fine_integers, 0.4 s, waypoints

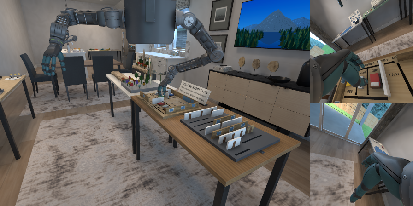R 391 -471 1206, 0 0 -100, 100 -1 0, 96, tips 15 -12 123, 21 106 124, 4 106 125, -13 107 122. L -42 104 942, 5 -4 -100, -74 67 -6, 35, tips 15 -22 125, 24 -72 126, 6 -71 126, -10 -41 66. Base. Camera 1227 17 1366, -93 2 -37, 1 100 2
39096,-47117,120646,-22283,-22136,-30,9600,1496,-1205,12306,2110,10566,12424,396,10633,12532,-1254,10669,12162,-4177,10439,94187,-12655,28388,-868,3451,1499,-2185,12478,2418,-7174,12566,615,-7099,12556,-985,-4060,6566,0,0,0

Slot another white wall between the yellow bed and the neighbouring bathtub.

39076,-47151,120681,-22288,-22138,-21,9600,1492,-1200,12307,2112,10562,12425,393,10631,12533,-1256,10666,12164,7468,20426,94201,-18006,25253,-780,3464,1502,-2195,12478,2408,-7235,12566,617,-7092,12559,-987,-4075,6509,-7,13,-4
